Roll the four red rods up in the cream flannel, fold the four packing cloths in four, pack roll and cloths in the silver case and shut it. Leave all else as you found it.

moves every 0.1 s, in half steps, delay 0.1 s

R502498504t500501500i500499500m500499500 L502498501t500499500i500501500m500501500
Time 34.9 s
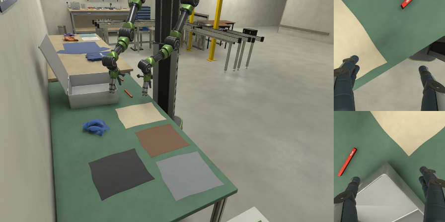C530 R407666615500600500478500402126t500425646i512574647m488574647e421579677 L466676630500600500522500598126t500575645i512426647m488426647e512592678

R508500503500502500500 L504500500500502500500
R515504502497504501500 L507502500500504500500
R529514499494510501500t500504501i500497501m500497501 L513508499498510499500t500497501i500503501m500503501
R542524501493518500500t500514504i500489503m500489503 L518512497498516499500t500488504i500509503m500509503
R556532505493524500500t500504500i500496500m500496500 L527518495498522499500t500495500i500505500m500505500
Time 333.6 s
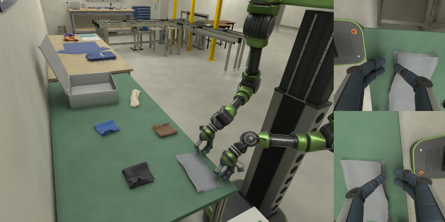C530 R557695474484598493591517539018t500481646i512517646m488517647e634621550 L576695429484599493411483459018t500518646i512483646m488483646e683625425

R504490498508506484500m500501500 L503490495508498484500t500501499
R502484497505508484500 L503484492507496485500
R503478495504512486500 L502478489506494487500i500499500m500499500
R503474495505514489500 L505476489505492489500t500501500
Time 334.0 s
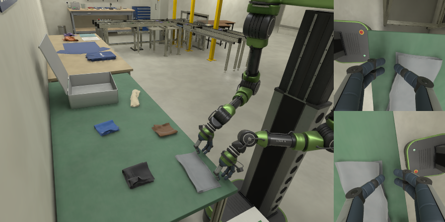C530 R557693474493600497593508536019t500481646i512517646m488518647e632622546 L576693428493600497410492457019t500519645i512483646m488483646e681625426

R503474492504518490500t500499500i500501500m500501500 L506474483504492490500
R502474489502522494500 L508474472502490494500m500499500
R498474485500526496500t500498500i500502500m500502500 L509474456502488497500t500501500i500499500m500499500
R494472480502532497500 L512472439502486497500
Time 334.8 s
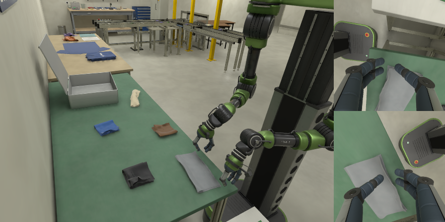C530 R556684467499600500600501502025t500478646i512521647m488520647e624625539 L579684410499600500417499444022t500520645i512481646m488481646e680625430

R489474469499542497500t500498500i500502500m500502500 L515474405499484497500t500501500i500499500m500499500
R489476472501538498500 L513476411498486499500
R492480479501530498500 L511480426500488500500
R495486485500522500500 L509486444500490500500
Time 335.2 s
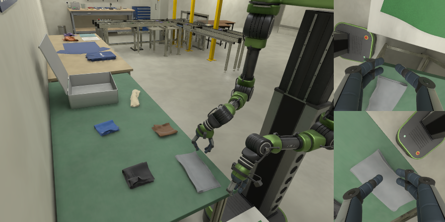C530 R554680462500600500598500479028t500477646i512522647m488522647e618626531 L581680394500600501422500437024t500521645i512480646m488480646e678625431

R498490492500514500500 L507490467
L505494484
hold
hold
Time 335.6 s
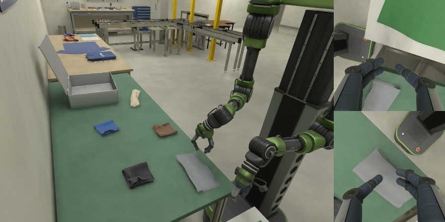C530 R554679461500600500596500473028t500477646i512523647m488522647e617626529 L582679390500600501424500435024t500521645i512480646m488480646e677626432

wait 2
R502500497500502500500m500501500 L502500497
R503500492500506500500 L502498489500498500500
R503502483500512500500 L503498481500494500500
R504504474502516501500 L504498472500492500500
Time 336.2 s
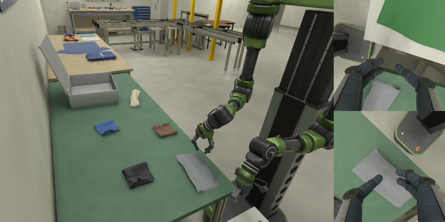C530 R554679460500600500596500471029t500477646i512523647m488523647e616626528 L582679389500600501425500434024t500521645i512480646m488480646e676626431

R504504464501520503500 L506500461500490500500
R506506457501526503500 L507500452498488499500
R506506449499530502500 L507500443498486499500
R508508446500534500500t500499500i500501500 L509498437498484499500
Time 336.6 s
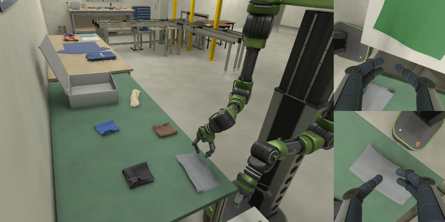C530 R554680453499600501591501458029t500477646i512523647m488523647e612626521 L583679381500600500429500430024t500521645i512480646m488480646e673626431

R508510439500536500500 L508498432499484502500
R507512436502538501500 L509498430499484502500
R508512432502540501500 L508498427500482500500
R508512432500542500500 L508498427500482500500
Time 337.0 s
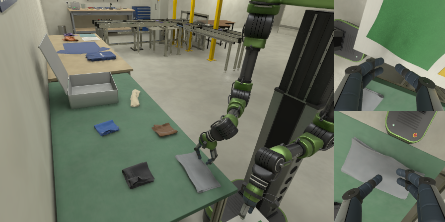C530 R555682443498600501579502439030t500476646i512523647m488523647e607625509 L584679369499600501436500423024t500521645i512480646m488480646e669626429

R509514433500542500500 L510498428500482500500
R508514434500540500500 L508498432498484499500
R510514435502538501500 L509498437498484499500
R508514439502536501500 L506498442498486499500
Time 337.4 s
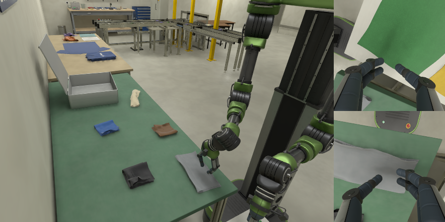C530 R557685431499600502563503422030t500476646i512523647m488523647e602621496 L585679357500600501444500417024t500521645i512480646m488480646e663626425

R507516443502534501500 L508498450500488500500
R506516449500532500500 L505498458499490502500
R506516457500528500500 L505498470499492502500
R505514465500524500500 L503498481
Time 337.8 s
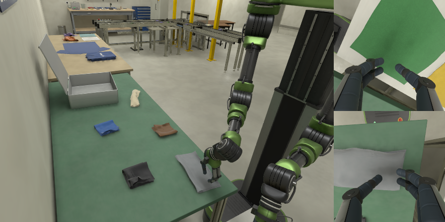C530 R558688422499600503547504412030t500476646i512523647m488523647e598615484 L586679350499600501449500414024t500521645i512480646m488480646e660626422

R503516476500516500500 L502498489498496499500
R503516483500512500500
R503518492
R502520497
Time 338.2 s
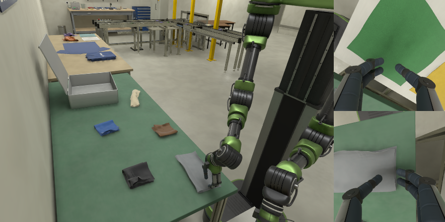C530 R558691418499600504540504408030t500476646i512523647m488523647e596611477 L586679348500600500451500413024t500521645i512480646m488480646e660626421

R502524501
R501526503
R501528503
R501526503
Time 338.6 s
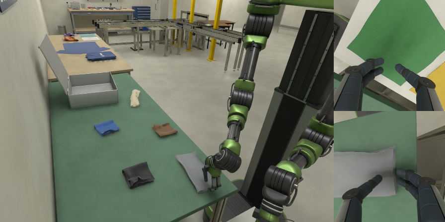C530 R558695418499600504540504408030t500476646i512523647m488523647e595610475 L586679348500600500451500413024t500521645i512480646m488480646e660626421

R501520503
R501514503
R501508503m500501500
Rt500499499i500501500
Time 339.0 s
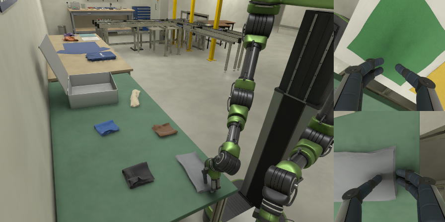C530 R558698418499600504540504408030t500475646i512523646m488523646e595609474 L587679348500600500451500413024t500521645i512480646m488480646e660625421

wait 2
R500506504i500502501m500502501
Rm500503501 L501498503
hold
Rm500504501
Rt500501501i500503502 L500498504
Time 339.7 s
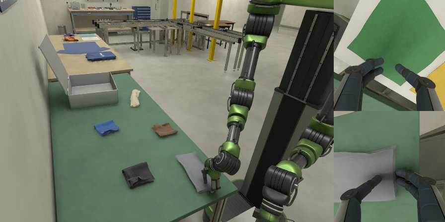C530 R558698418499600503540504408030t500475645i512523646m488522646e595609474 L587679348500600500451500413024t500521645i512480646m488480646e660626421

Rm500504502
L498498503
Rm500504502
Ri500503501
hold
Ri500504501 L501498503
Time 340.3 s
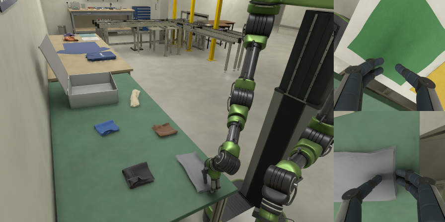C530 R558698418499600503540504408030t500476646i512523647m488523647e595609474 L586679348500600500451500413024t500521645i512480646m488480646e660625421

Rt500501500i500500501m500501501
R498508506
Rt500503499i500499500m500499500
R498508511t500510497i500493498m500493498
Rt500515495i500489497m500489497
R497506512t500519492i500485495m500485495
R498504511t500516493i500486496m500487496
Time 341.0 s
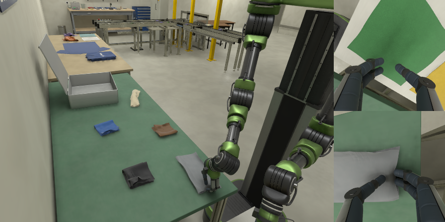C530 R558698418499600503540504408007t500489641i512514644m488514644e594609475 L586679348500600500451500413024t500521645i512480646m488480646e660626421

R500502512t500511496i500490497m500489497
Rt500508498i500491498
R499500509t500509497
R499500509t500510496i500490497m500490497
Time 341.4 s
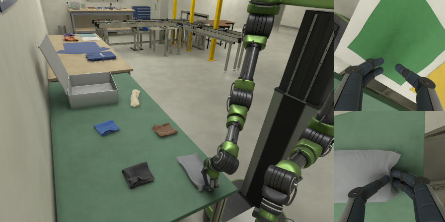C530 R558698419499600504540504408001t500493641i512511644m488511644e595610476 L586679348500600500451500413024t500521645i512480646m488480646e660626421

hold
R499500509i500490496
R499502509t500511495m500489496
R498502511i500489496
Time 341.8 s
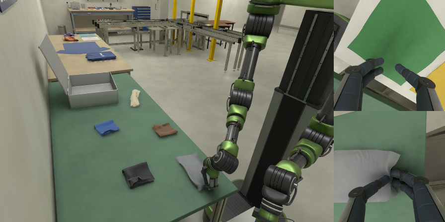C530 R557698420499600504540504408001t500492641i512510644m488510644e595611477 L586679348500600500451500413024t500521645i512480646m488480646e660626421

hold
R499502509
hold
hold
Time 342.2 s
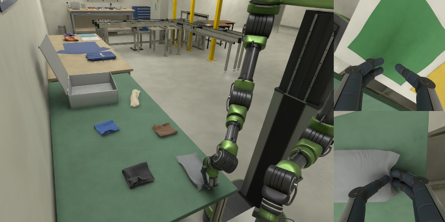C530 R557698421499600504540504408001t500492641i512510644m488510644e595611477 L586679348500600500451500413024t500521645i512480646m488480646e660626421

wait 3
R500498507
R498492511498500499500
R496484514
R494476517496500500500t500512495
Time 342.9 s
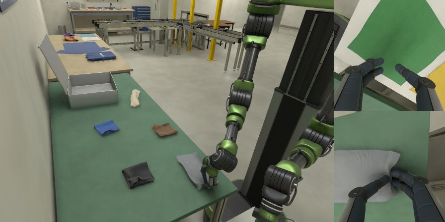C530 R557697422499600503540503408001t500492641i512510644m488510644e595612479 L586679348500600500451500413024t500521645i512480646m488480646e660626421

R493470519496500500500
R492468524494500498500
R491464525492500497500t500512494i500489495m500488495
R491464530490500496500i500488495
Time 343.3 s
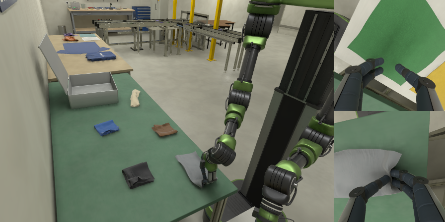C530 R555692425500600500540500408001t500493642i512510645m488511645e597616486 L586679348500600500451500413024t500521645i512480646m488480646e660626421

R488462535489500495500
R485462538487502494500
R486464541485502493500
R485466543483502494500
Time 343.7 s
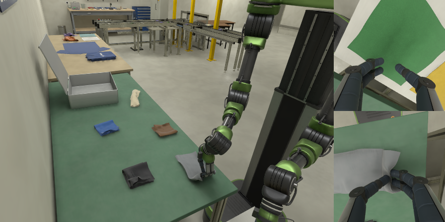C530 R553686431503600493539492408001t500493642i512510645m488511645e598620495 L586679348500600500451500413024t500521645i512480646m488480646e660626421

R485470543481500493500
R484474544479500492500
R484478544476500490500t500512494
R484482544473500490500m500487495
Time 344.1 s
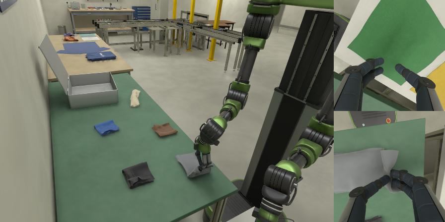C530 R550682437508598481538479410000t500493641i512510645m488511645e600623504 L586679348500600500451500413024t500521645i512480646m488480646e660626421

R484486544473502490500
R484490544473502490500
R483496546474502488500
R483500546474500488500
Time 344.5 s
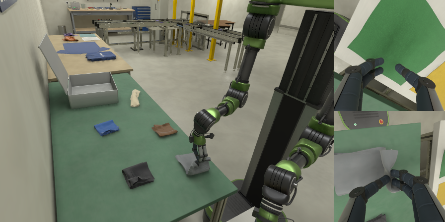C530 R547680444514593466535463414000t500493641i512510645m488511646e603625512 L586679348500600500451500413024t500521645i512480646m488480646e660626421

R482506543473500490500
R484510544473500490500
R484514544475502491500
R484518544476502492500
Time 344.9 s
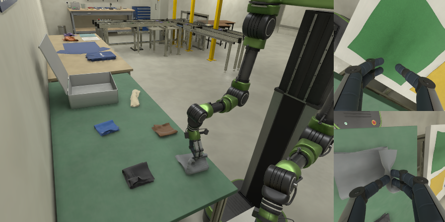C530 R544681451520586452532448421000t500493641i512510645m488511646e606626518 L586679348500600500451500413024t500521645i512480646m488480646e660626421

R485518543476502492500
R486520541479502492500t500512495
R485522538481502493500
R485526538483500494500
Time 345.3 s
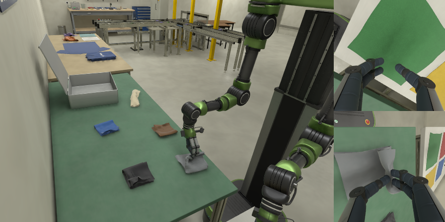C530 R542685457523578442529437427000t500494641i512510645m488511646e608626521 L586679349500600500451500413024t500521645i512480646m488480646e660626421

R485530538483500494500m500486494
R487534539484500495500t500512494
R488534537484502495500i500487494
R489532533487502494500
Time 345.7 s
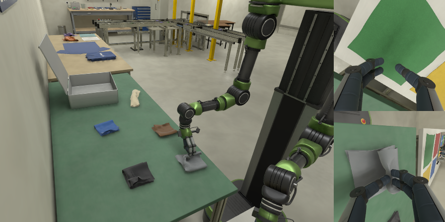C530 R539690463526571435526430434000t500494641i512510645m488511646e608626522 L586679349500600500451500413024t500521645i512480646m488480646e660626421

R490526527490500496500
R493520519494500498500
R497512512496500500500
hold
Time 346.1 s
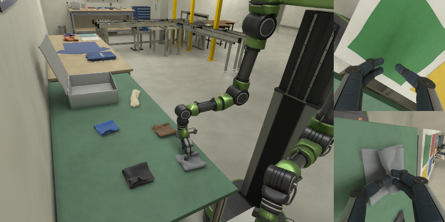C530 R538694467527567431525426437000t500494641i512510645m488511646e607626522 L586679349500600500451500413024t500521645i512480646m488480646e660626421

hold
hold
hold
hold
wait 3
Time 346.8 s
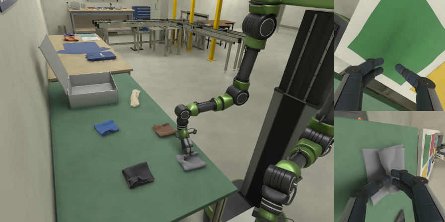C530 R538694467527567431525426438000t500495641i512509645m488508645e607626522 L586679349500600500451500413024t500521645i512480646m488480646e660626421

Rt500511495i500488495
hold
hold
Rm500489495
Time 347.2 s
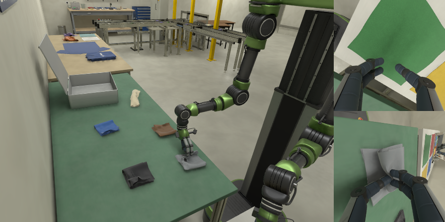C530 R538694467527567431525426438000t500495641i512509645m488507645e607626522 L586679349500600500451500413024t500521645i512480646m488480646e660626421

Ri500487495
hold
R503496499t500506498i500492497m500494497
R502496497502500501500t500495502i500501500m500503500
R503492495503500502500t500488504i500508501m500509502
R503490495506500502500t500486504i500509501m500510502
R503490495506500502500t500489503
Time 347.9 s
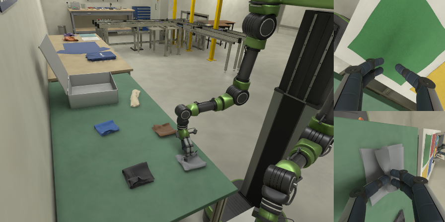C530 R538693466527568432525427436010t500486645i512514646m488514646e607626522 L586679349500600500451500413024t500521645i512480646m488480646e660626421

R504492498508500503500t500495501i500503501m500504501
R503494502510500504500t500499500i500501500m500501500
R503498507513500506500
R501498510516500508500
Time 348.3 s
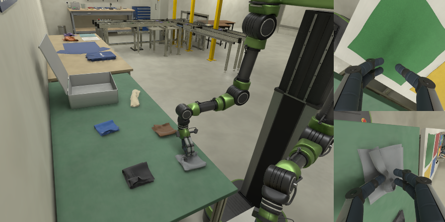C530 R538692466525572436526431433018t500482645i512517647m488517647e608626522 L586679349500600500451500413024t500521645i512480646m488480646e660626421

R502500515521500508500
R503500518525500509500
R503502521527500510500
R501502522529500511500
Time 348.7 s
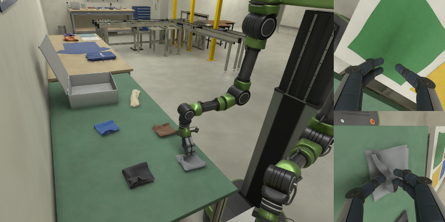C530 R538693469521581446530442424018t500482645i512517646m488517646e609626522 L586679349500600500451500413024t500521645i512480646m488480646e660626421

R502502523529500511500
R502502523527500510500
R502502523526500512500
R503504525526500512500
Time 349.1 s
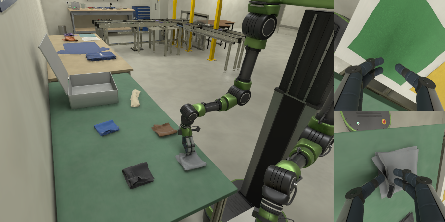C530 R538694473516590460533457416018t500482645i512517646m488517646e610626523 L586679349500600500451500413024t500521645i512480646m488480646e660626421

R503504528526500512500
R502504530525500509500
R501502529525500509500
R499502528524500508500
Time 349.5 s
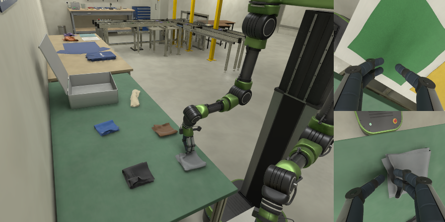C530 R538694478511596473535471411018t500482645i512517646m488517646e611626523 L586679349500600500451500413024t500521645i512480646m488480646e660626421

R496502526522500509500
R495500523521498508500
R493494522521498508500
R493488519519496507500
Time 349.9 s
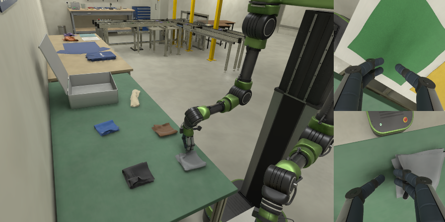C530 R537695482506599486537485408018t500482645i512517646m488517646e611626523 L586679349500600500451500413024t500521645i512480646m488480646e660626421

R491482518519494507500t500499500i500501500m500501500
R490476520515494507500
R491474522513492506500t500498500i500502500m500502500
R485472528510492504500m500502500
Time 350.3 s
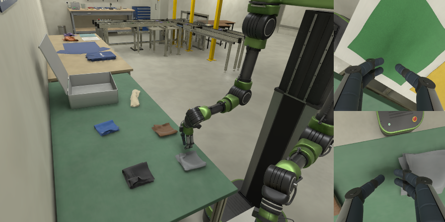C530 R535691485502600495540495409020t500481645i512518646m488518646e611626522 L586679348500600500451500413024t500521645i512480646m488480646e660626421

R479470534508492503500t500496500i500504500m500504500
R471466538505492503500
R464462541503494502500t500496500i500504500m500504500
R462462542503494502500t500497500i500504500m500504500
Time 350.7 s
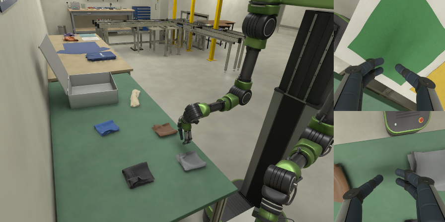C530 R531686491501600499544498410027t500477645i512522647m488522646e611626523 L586679349500600500451500413024t500521645i512480646m488480646e660626421

R461464539503494502500t500497500i500504500m500504500
R468470532
R475478524502496501500
R486486515t500499500
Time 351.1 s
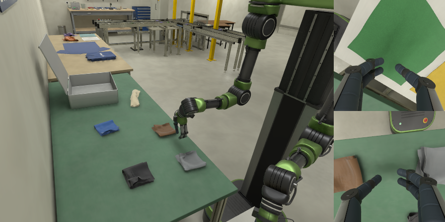C530 R525681497500600500547500412034t500474646i512525647m488525647e609626522 L586679349500600500451500413024t500521645i512480646m488480646e660626421

hold
hold
hold
R501500503 L498498506
L497500512500498500500t500501500i500499500m500499500
